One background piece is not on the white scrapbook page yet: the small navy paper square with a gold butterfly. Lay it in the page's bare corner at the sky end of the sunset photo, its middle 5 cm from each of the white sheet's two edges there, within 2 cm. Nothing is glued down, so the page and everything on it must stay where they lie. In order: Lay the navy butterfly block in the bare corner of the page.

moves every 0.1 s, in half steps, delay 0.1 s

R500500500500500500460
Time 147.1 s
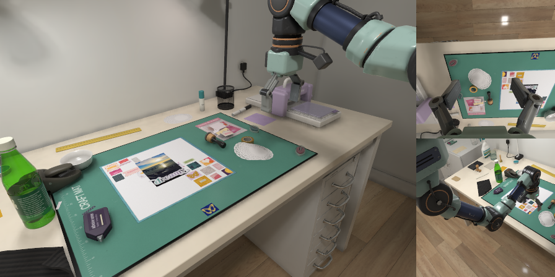C528 R545555393500600500421500439096e587519333

R503506489500500500460
R505514471500500500460
R510526446500500500460
R512534427500500500460
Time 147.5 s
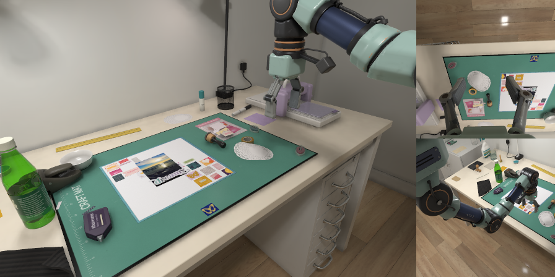C528 R546557389500600500421500439073e588521331

R517538410500500500460
R519536403500500500469
R518534401
R518530400
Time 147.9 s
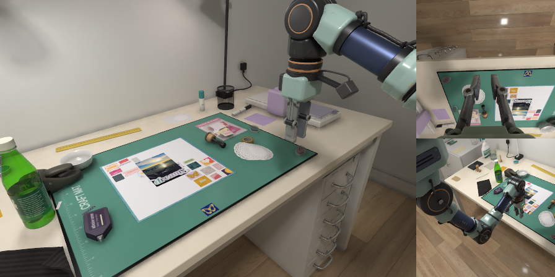C528 R549563373500600501421501439022e595528316

R518524401
R518520400
R517516398
R519510397
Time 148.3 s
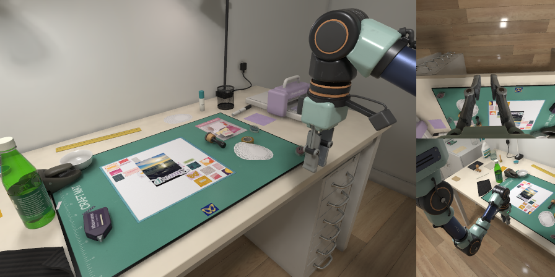C528 R553569349500600501421501439020e606533301

R518506406
R516504419
R510502446
R505500475
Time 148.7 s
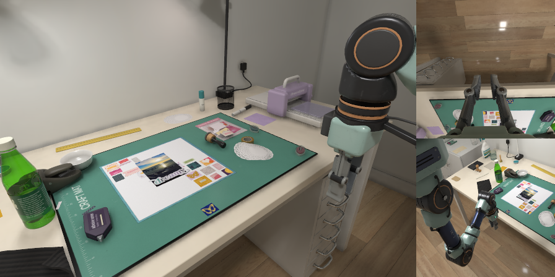C528 R557570331500600501421501439020e618533291

hold
R498500501498498501500
hold
hold
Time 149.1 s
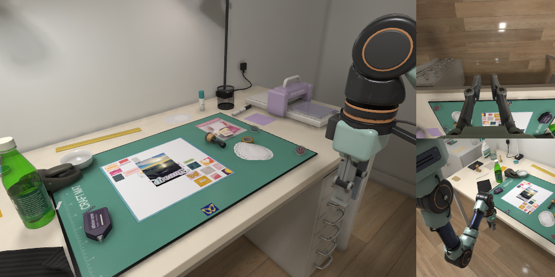C528 R557570329500600501421500439020e619533290

B503501500
B512505500
B524511500
B535516500
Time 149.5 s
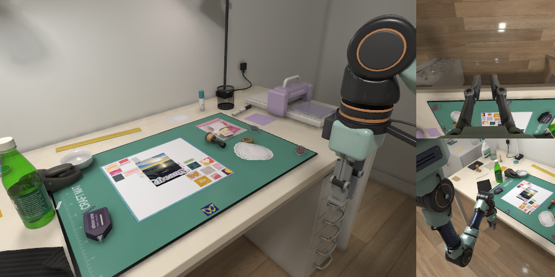C528 R555570331500600500421500438020e618533291

B545521500
B553524500
B558526500
B560527500
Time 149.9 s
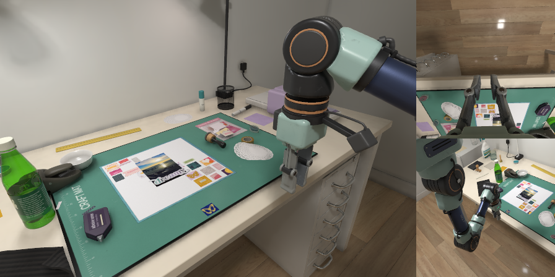C528 R535570341500600500421500438020e601533300

B560528500
B558527500
B553524500
B546520500
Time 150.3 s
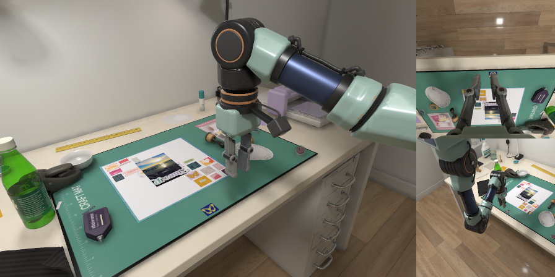C528 R511570353500600500421500438020e577533312

B536516500
R502500499 B525511500
B512506500
hold
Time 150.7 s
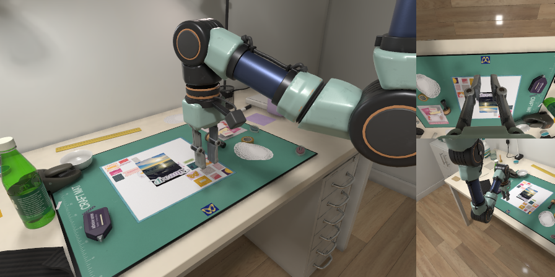C528 R499570361500600500421500438020e561533321

hold
hold
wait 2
R500502500
R500510500e500510500
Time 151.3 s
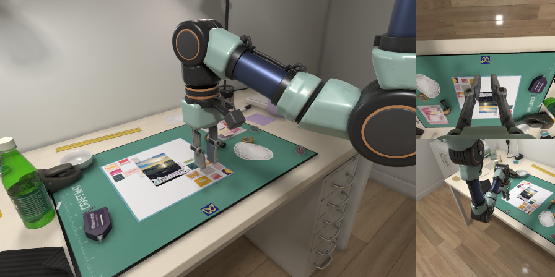C528 R498570361500600500421500438020e561533321

R500526500e500526500
R500542500e500540500
R500552500e502544499
R500552500e502544499
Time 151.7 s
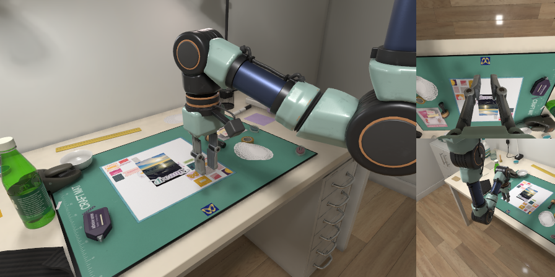C528 R498575361500600500421500438020e561538321

R500546500e502544499
R500544500e500544500
R500540500e500544500
R500532500e496544501
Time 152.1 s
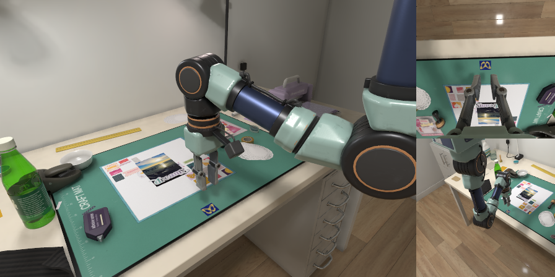C528 R498586361500600500421500438020e561547321

R500516500e496530501
hold
hold
hold
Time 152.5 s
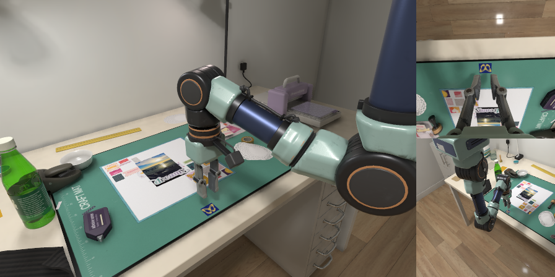C528 R498590361500600500421500438020e560553321

hold
R497520505
R494542508500502500500
R494554508
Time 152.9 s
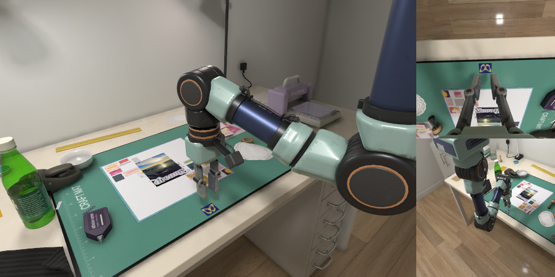C528 R498591361500600500421500438020e560553321

R496552506
R499540504500500500500
R501522502
R500510500
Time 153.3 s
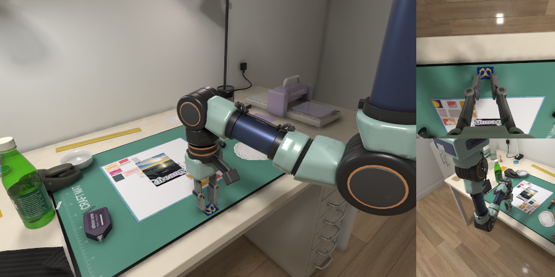C528 R497601362500600500421500439020e561553321

hold
hold
R506504492
R513504483
R519504475
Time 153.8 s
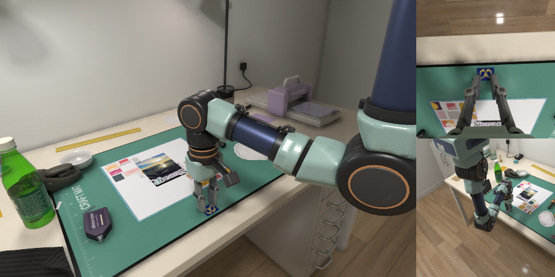C528 R497602362500600500421500439020e561553320

R519504475
R516504478
R515504482
R512504486
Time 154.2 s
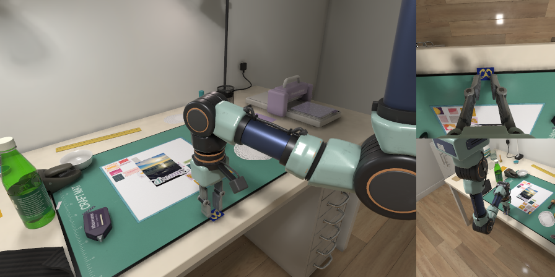C528 R500602358500600500421500439020e566552318

R507502489
R504496494
R503490497
hold
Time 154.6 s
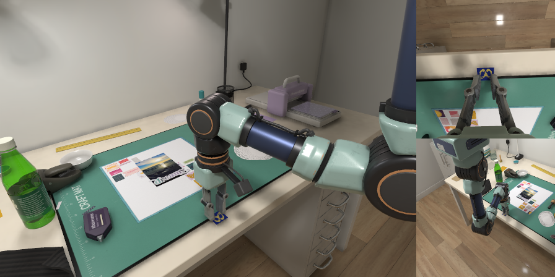C528 R502602356500600500421500439020e568552317

R500496500
hold
hold
R506500492500500500524
R513500483
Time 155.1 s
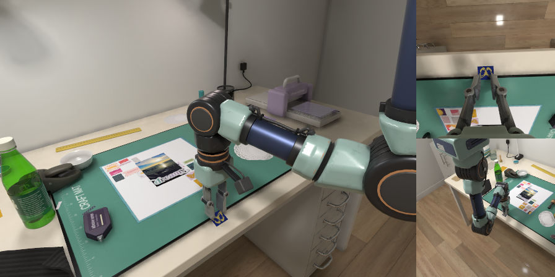C528 R502601356500600500421500439020e568552317

R517502480
R512504486
R506510492
R501514497
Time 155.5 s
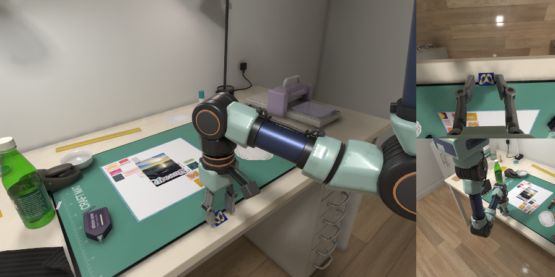C528 R505601353500600500421500439044e571551315

R500514500
R500510500
hold
hold
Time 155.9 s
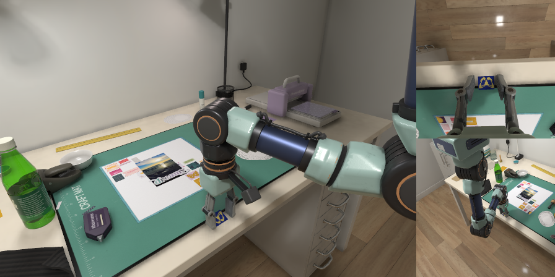C528 R505604352500600500421500439044e572551315

hold
R499500498500498500489
R497500499
hold
hold
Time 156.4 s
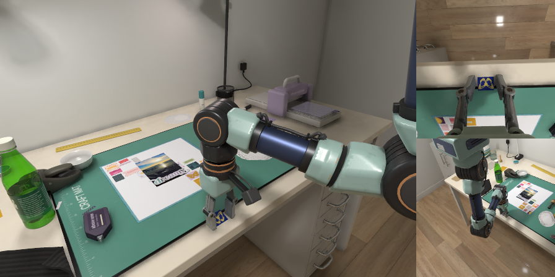C528 R505604352500600500421500438038e572551315

hold
R500496500
R501480502
R497462503
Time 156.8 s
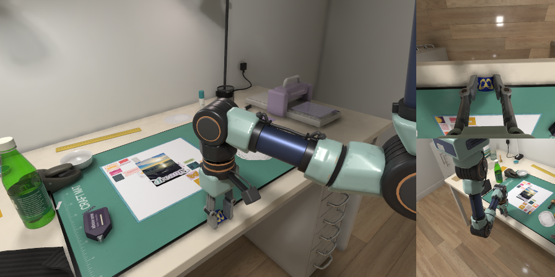C528 R505603352500600500421500438033e572551315

R492456509
R488460514
R492476513
R497492505
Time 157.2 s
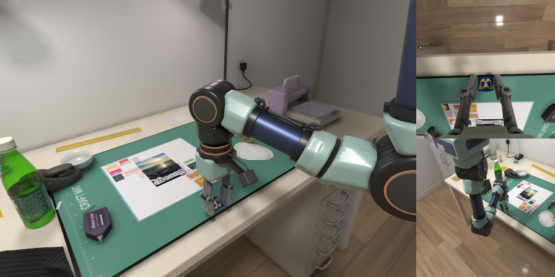C528 R503595354500600500421500438033e569552317

hold
hold
R492500521
R483500545
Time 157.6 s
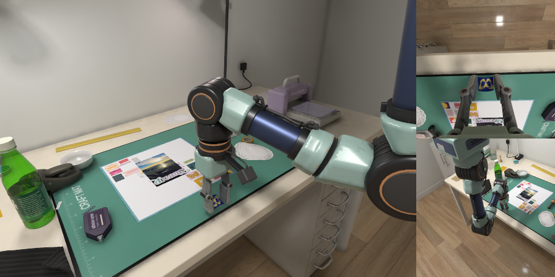C528 R503594355500600500421500438033e568552317

R471500573
R464500590
R459498602
R460498603
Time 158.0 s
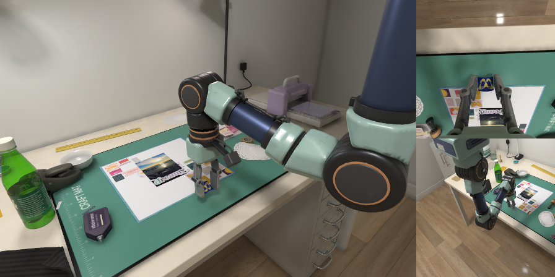C528 R497594370500600499421500438033e557553323

R461498605502502499500
R459500608
R459498606
R460498603
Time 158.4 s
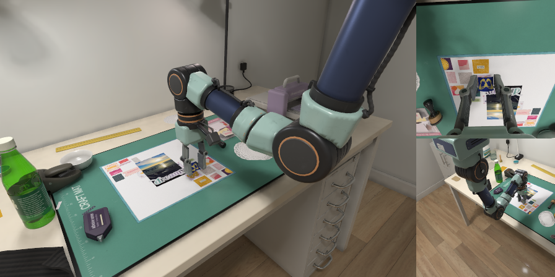C528 R488594392501600499421500439033e543551337

R459498606
R461500605
R459500606
R459500602
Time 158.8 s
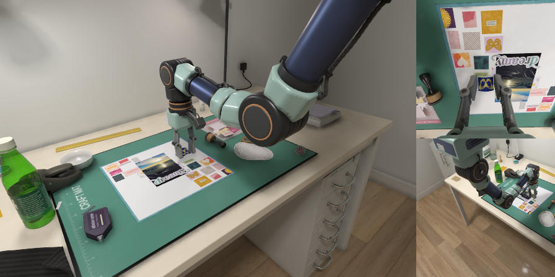C528 R480594414501600499421500439033e530544354

R461508599
R466520589
R477530560
R488532527
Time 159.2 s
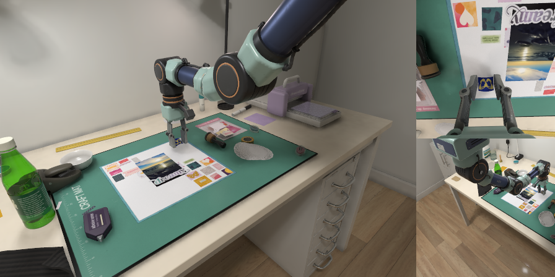C528 R473597433501600499421500439033e519530371

R496530506
R496518501
R498508501
hold
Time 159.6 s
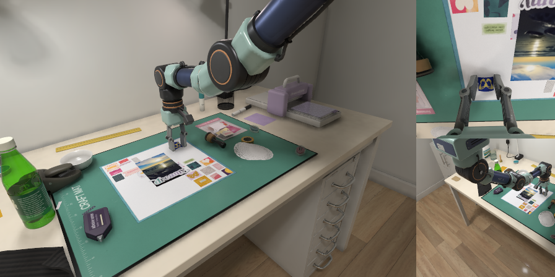C528 R472602435501600500421500439033e516525376

hold
hold
R500500500500502500540
R500498500500502500540
R500498500500500500540
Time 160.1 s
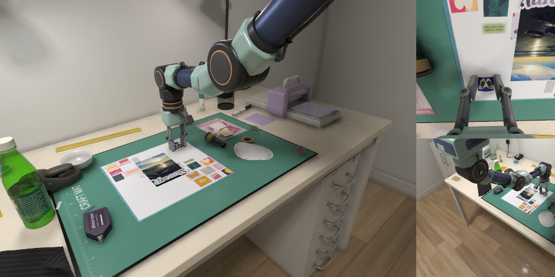C528 R472602435500600500420500440037e516525376

R500496500500498500540
R500482500500500500537
R501464497
R505446490
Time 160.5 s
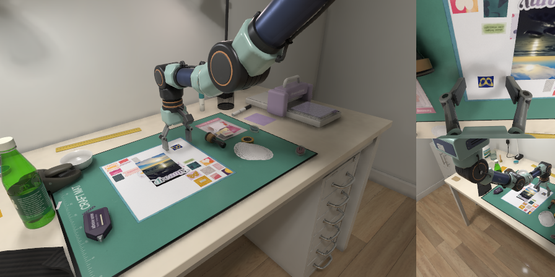C528 R472600435500600500420500439086e517526375

R515434481
R524428469
R529430461
R529440461
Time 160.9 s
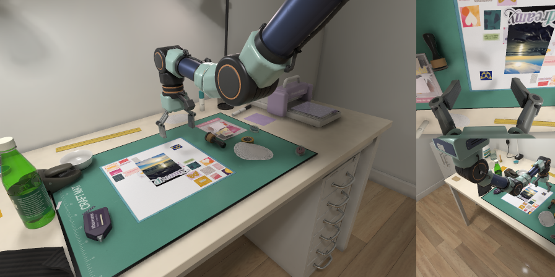C528 R474587432500600501420500440096e521532370

R524454469
R513474483
R504490492
hold
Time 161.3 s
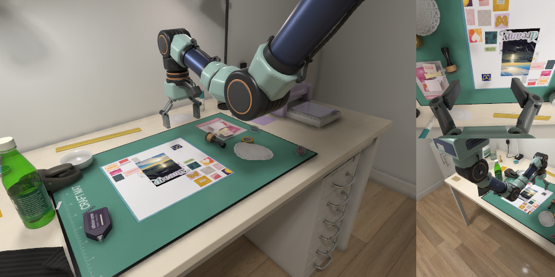C528 R479577425500600501420500440096e524537365

hold
hold
hold
hold
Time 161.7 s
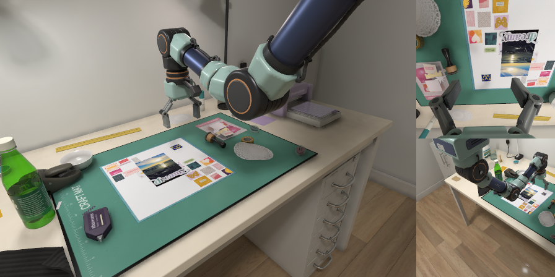C528 R479577425500600500420500440096e524536366

hold
hold
hold
hold
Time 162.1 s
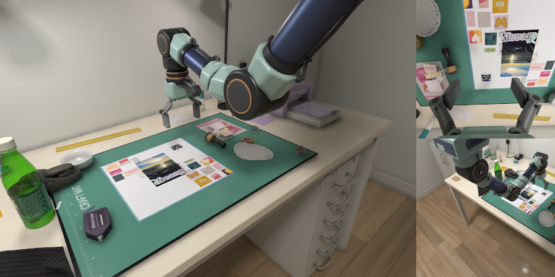C528 R479577425500600500420500440096e524536366

hold
hold
hold
hold
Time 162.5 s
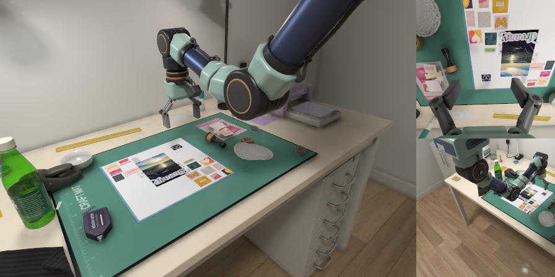C528 R479577425500600500420500440096e524536366

done
